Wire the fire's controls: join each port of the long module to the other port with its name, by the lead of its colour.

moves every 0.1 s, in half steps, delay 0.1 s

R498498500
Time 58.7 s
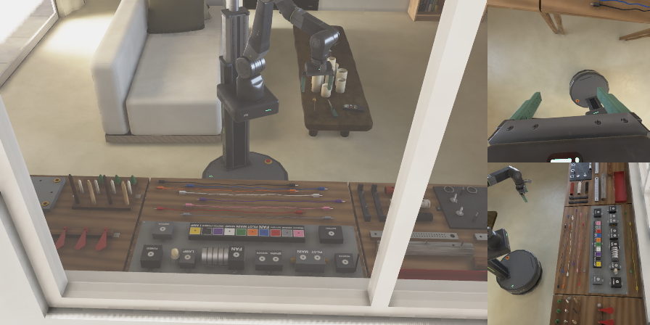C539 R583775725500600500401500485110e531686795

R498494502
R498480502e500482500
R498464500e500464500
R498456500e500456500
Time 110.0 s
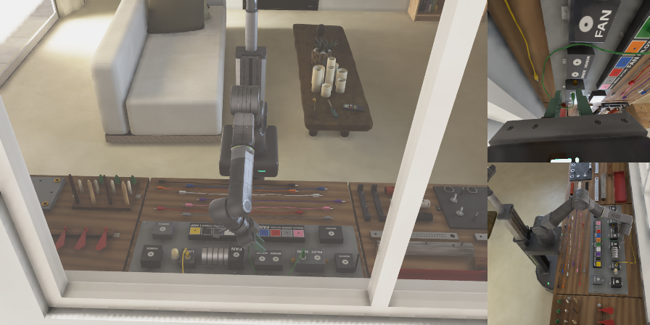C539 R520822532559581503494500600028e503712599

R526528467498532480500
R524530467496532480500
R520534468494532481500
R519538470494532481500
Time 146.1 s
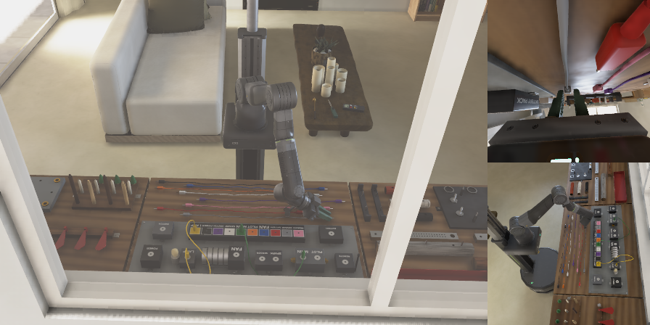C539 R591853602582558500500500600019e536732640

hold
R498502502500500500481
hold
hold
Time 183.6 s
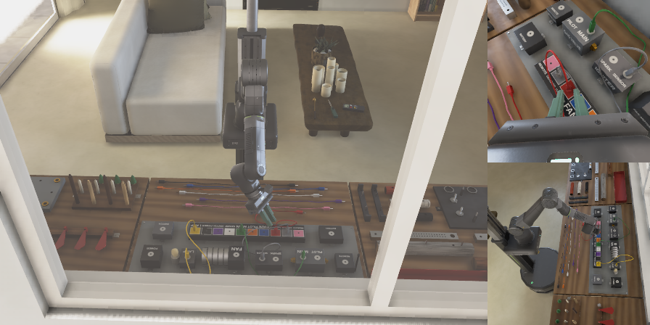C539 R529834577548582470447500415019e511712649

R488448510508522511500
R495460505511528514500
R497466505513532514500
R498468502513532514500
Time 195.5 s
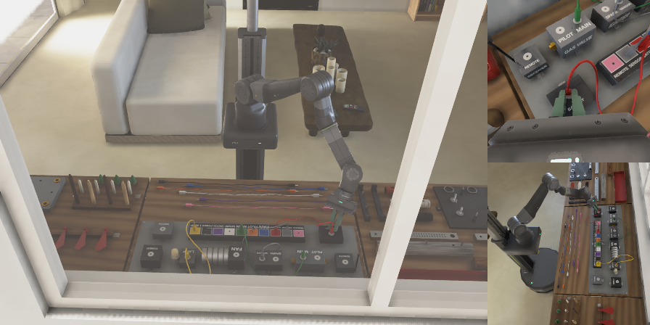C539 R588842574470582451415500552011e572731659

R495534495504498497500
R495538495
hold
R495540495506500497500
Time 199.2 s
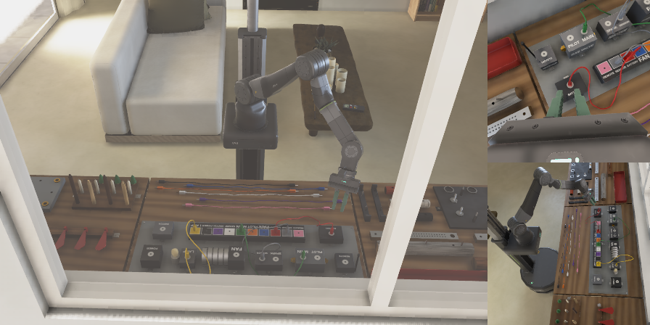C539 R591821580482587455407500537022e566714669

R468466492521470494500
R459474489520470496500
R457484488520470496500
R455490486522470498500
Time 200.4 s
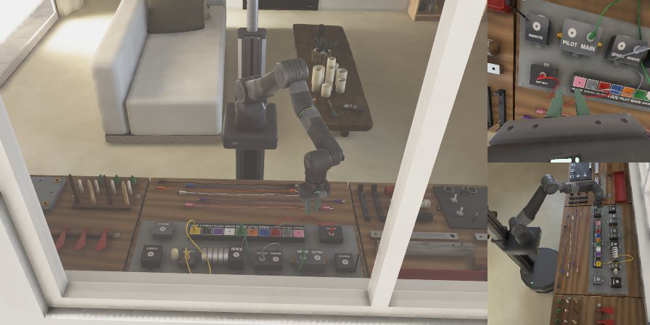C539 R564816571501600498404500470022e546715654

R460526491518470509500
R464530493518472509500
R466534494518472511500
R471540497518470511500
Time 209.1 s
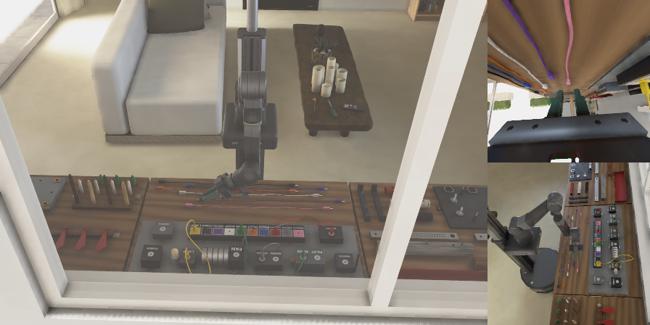C539 R460843620418558499501500400021e510721643

hold
R484504501500502500500
R466510502500504500500
R452516503500504500500
R443518503500506500500
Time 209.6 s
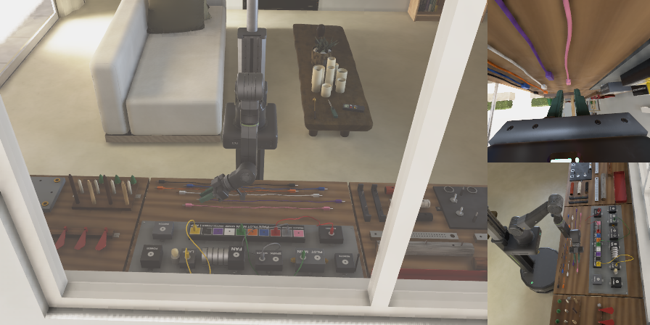C539 R455844620418558500499500400021e507722642

R443520503500506500500
R450522503500504500500
R468526504
R486528503
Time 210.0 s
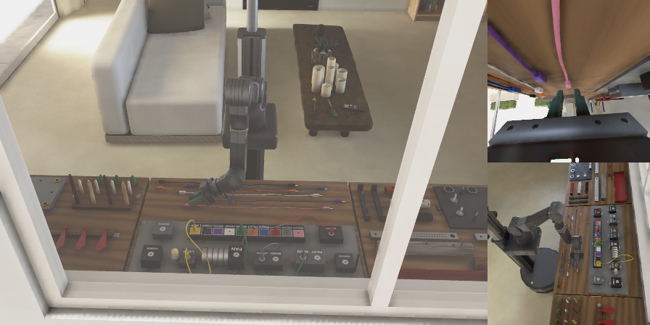C539 R444849620418558504496500400021e497727640

R498520500
R500510502
R502502502
hold
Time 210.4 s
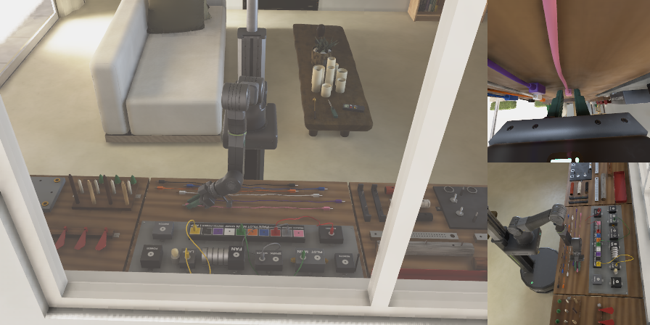C539 R443853620418558503496500400021e494731638

R500502502500502500479
hold
R500502502500500500500
hold
hold
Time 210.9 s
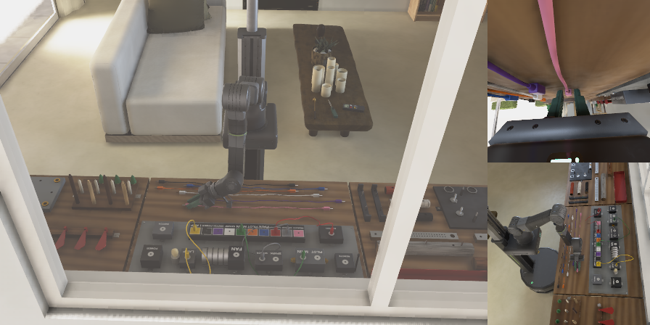C539 R443853620418557504495500400021e495732638

R500502502
hold
hold
R502486502500502498500
R504466501499506494500
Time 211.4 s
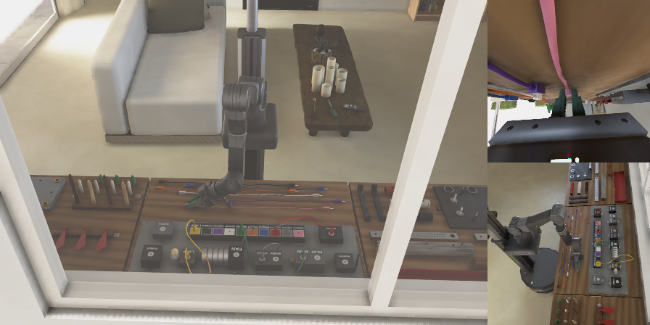C539 R443853620418557504495500400011e495732638

R508440499500514490500
R512426498499522486500
R519424494496528480500
R525428491494530479500
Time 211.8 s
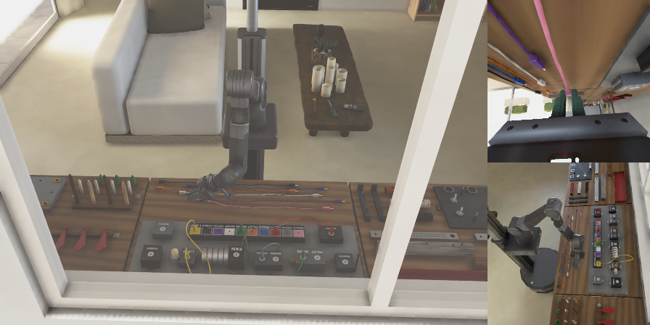C539 R445840619425565513483500401011e498720644

R534432487494530479500
R540436486494530479500
R546442483492532477500
R552448482490532478500
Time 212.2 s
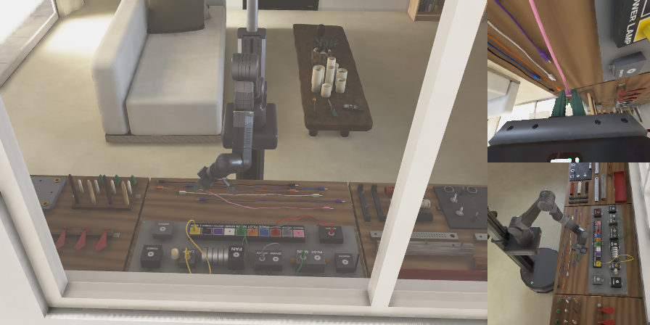C539 R453825616441577525461500408011e503708653

R557454479490530480500
R561460478488530480500
R563466476486532480500
R563468476486532482500
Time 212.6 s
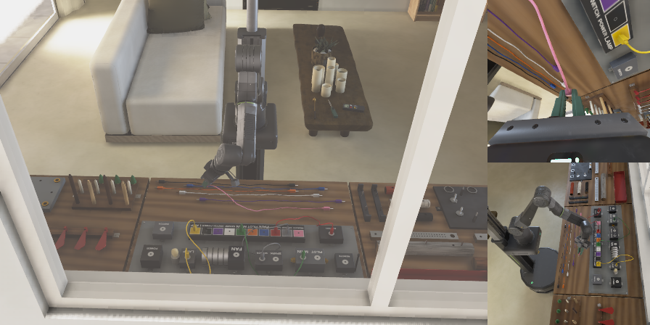C539 R465816611461587529440500420011e506702658

R565474476484530483500
R567478475483530483500
R568480475483532485500
R568482473481532485500
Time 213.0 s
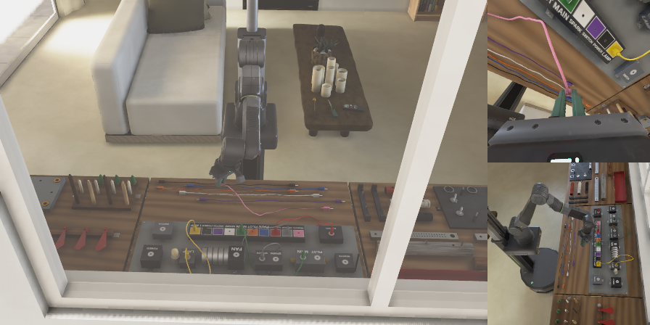C539 R480811605479594525423500436011e509699661

R568486473481530487500
R568490473479530488500
R570492474479530488500
R570492474478530490500
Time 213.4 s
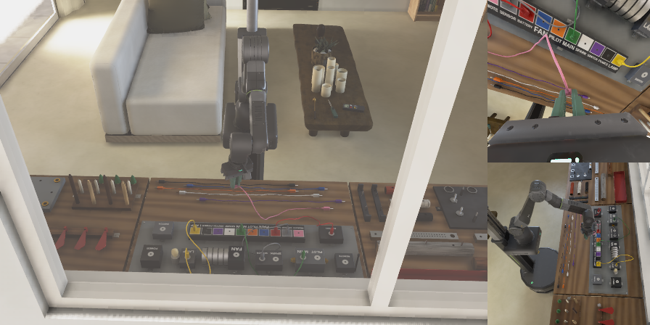C539 R495808599493599514410500456011e512697664

R570494472478530492500
R570496472478530492500
R568498473477530494500
R568500475477530496500
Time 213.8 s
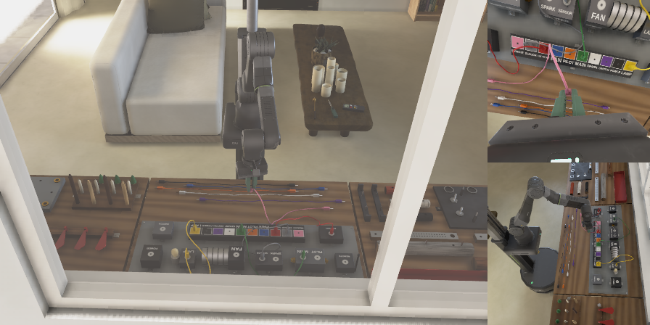C539 R511807592500600498403500478011e517694667

R570502474477530496500
R570506472475530499500
R568510473476530501500
R567512475476530501500
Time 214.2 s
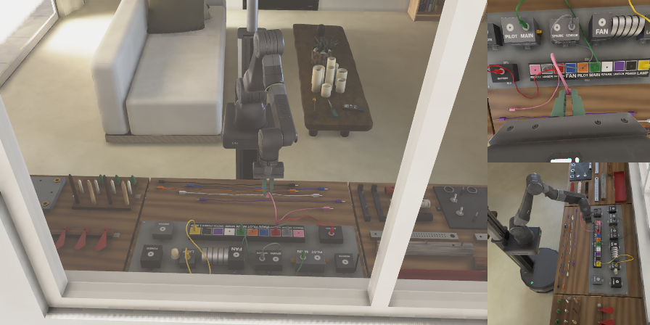C539 R526808586499598481400499501011e524693670

R567516475476532503500
R565520476476532504500
R563528476476530504500
R559534477476530504500
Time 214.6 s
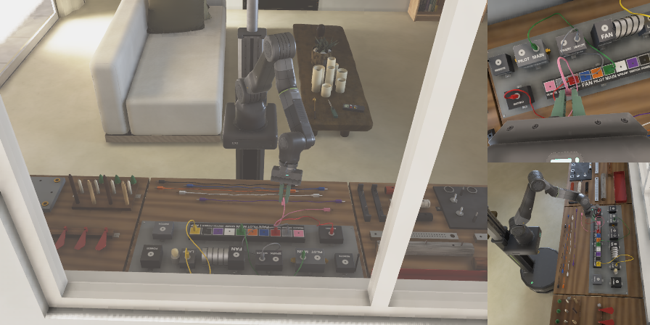C539 R541813580490593465403499525011e535696669

R553544480477530506500
R547552481477530508500
R538564485481526508500
R529570490485520505500
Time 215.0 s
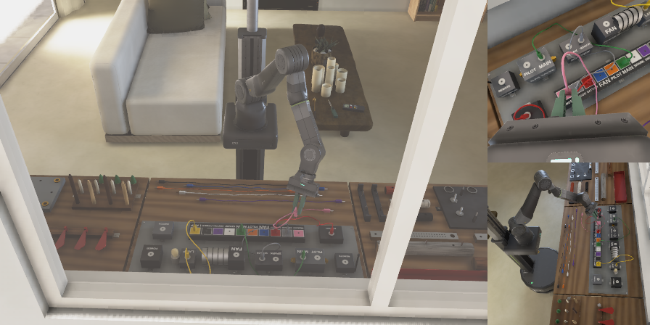C539 R553824576475585454411499546011e546706663

R515560495490512502500
R506542499496504501500
R500520500
hold
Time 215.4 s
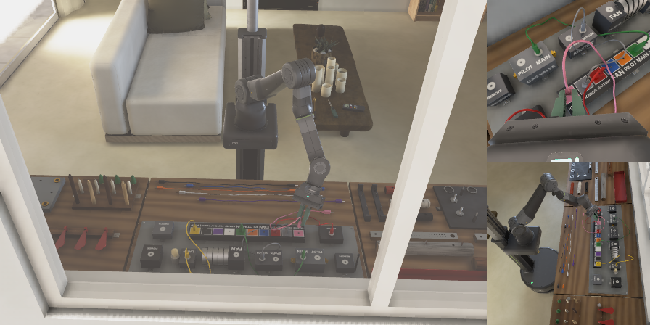C539 R556836574470582452415499552011e553717657

hold
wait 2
R496498503
hold
hold
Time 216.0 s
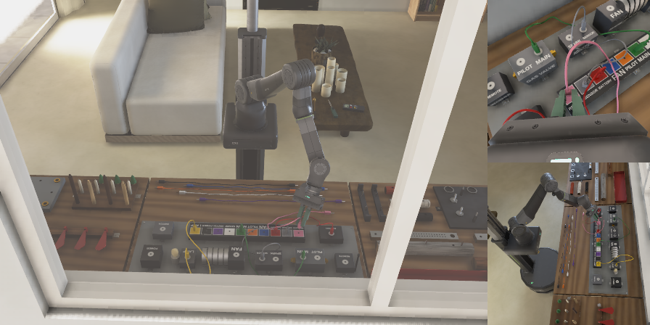C539 R556836574470582451414500552011e553717656

hold
R498510502
R499522504
R499526504
R498520502
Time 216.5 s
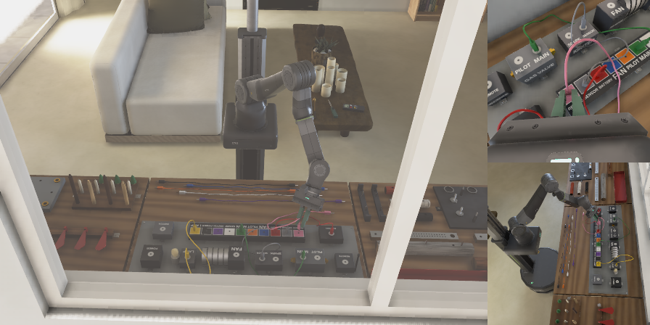C539 R556839574470582452415500552011e553719655

R496516503
R498514502
R498512502
hold
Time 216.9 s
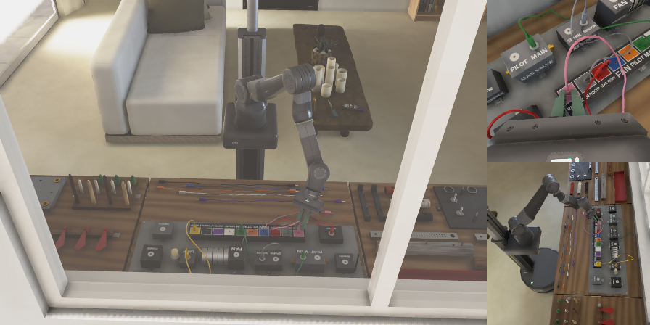C539 R556842574470582451414500552011e554721654

hold
R496516501502500498500
R496526499
R495532497504500497500
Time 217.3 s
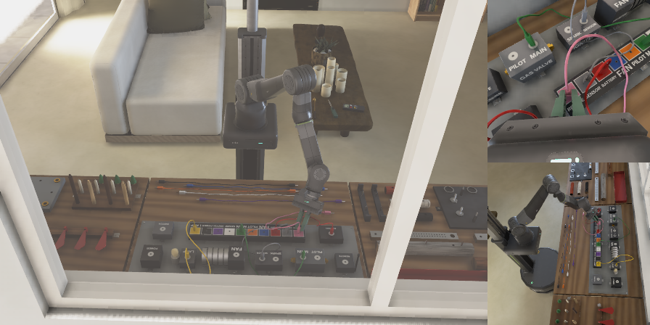C539 R556843574470582451415500552011e554722653

R493538495506500497500
R493534495
hold
hold
R496514499504500497500
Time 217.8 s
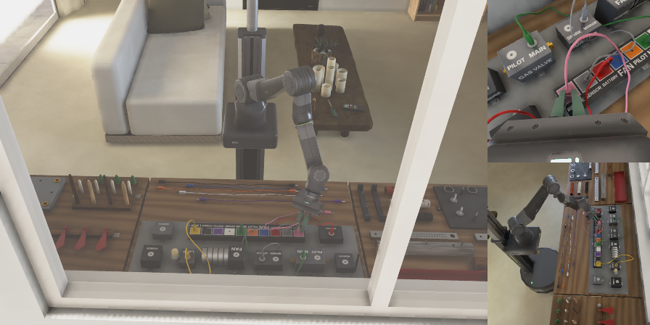C539 R556844574470582451415500552011e554723653

R498498502502500500500
R498494502
hold
hold
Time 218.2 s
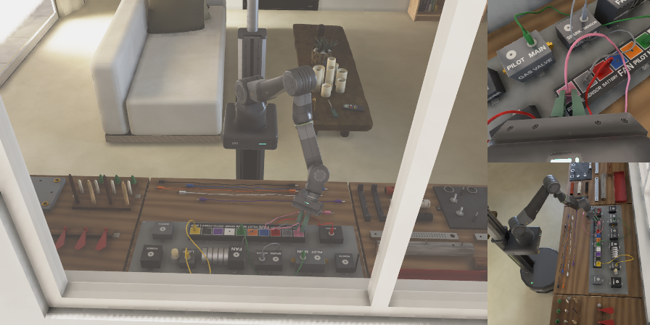C539 R556844574470582452415500552011e554722653

R498494502498500500510
R498494502498500500508
hold
hold
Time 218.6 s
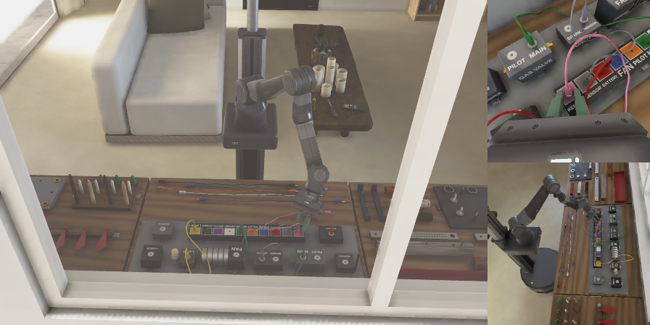C539 R556843574470582451415500552021e554722653

hold
hold
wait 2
R502484510
R507464517
